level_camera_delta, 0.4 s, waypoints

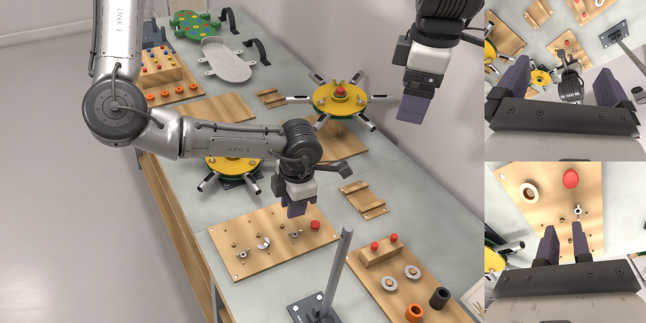R 111 669 580, 2 100 0, 31 -1 -95, 22. L 281 381 566, 0 100 0, -37 0 -93, 94. Base. Camera 756, 0 68 73, 100 0 0

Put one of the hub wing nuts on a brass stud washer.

R522519481500508503500 L500500500 B500500500
